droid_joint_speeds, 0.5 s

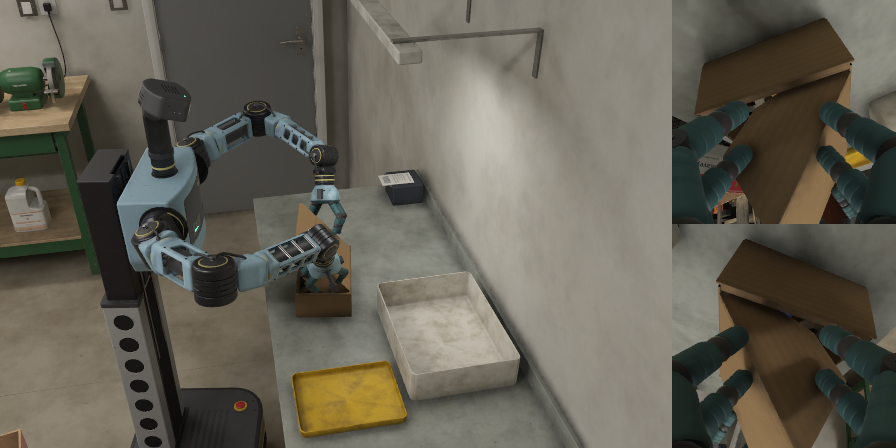R joints 108 54 -112 106 -60 59 21, 469 -126 135, 1 50 -87, -94 -29 -17, 48, tips 18 -32 131, 19 32 131, -19 32 131, -19 -32 131. L joints 102 54 -104 105 -64 61 23, 470 116 135, 1 -50 -87, 94 -30 18, 48, tips 19 32 131, 19 -32 131, -19 -32 131, -19 33 131. Torso joints 701. Base. Camera 522 -1576 1222, -1 85 -53, 100 0 -2

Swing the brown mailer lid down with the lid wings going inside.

[-0.04, 0.02, -0.03, 0.04, -0.05, -0.06, 0.01, 0.56, 0.000, 0.000, 0.000, 0.000, 0.000, 0.000, 0.000, 0.000, 0.000, 0.000, 0.000, 0.000, 0.02, 0.01, -0.11, 0.04, -0.01, -0.09, -0.01, 0.57, 0.000, 0.000, 0.000, 0.000, 0.000, 0.000, 0.000, -0.001, -0.002, 0.000, 0.000, 0.000, -0.002, 0.000, 0.000, 0.000]
